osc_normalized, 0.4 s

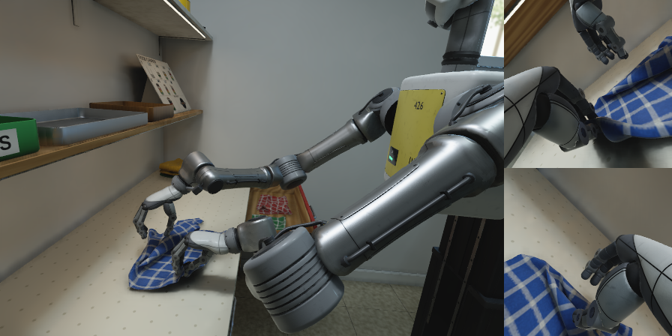R 763 -31 893, 6 6 -100, 93 37 7, 46, tips 14 20 134, 25 82 136, 6 82 135, -12 82 131. L 646 57 853, 50 10 -86, -86 -3 -50, 0, tips 18 -44 133, 24 -59 135, 6 -60 134, -11 -56 131. Base. Camera 422 685 1313, 9 -96 -26, -99 -11 7

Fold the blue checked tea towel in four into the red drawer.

[-0.225, -0.408, 0.004, -0.058, 0.018, -0.172, 0.13, 0.000, 0.000, 0.000, 0.000, 0.000, 0.000, 0.000, 0.000, 0.000, 0.000, 0.000, 0.000, -0.001, -0.002, 0.001, 0.000, 0.000, 0.000, 1.00, 0.000, 0.000, 0.000, 0.000, 0.000, 0.000, 0.000, 0.000, 0.000, 0.000, 0.000, 0.000, 0.000, 0.000, 0.000]
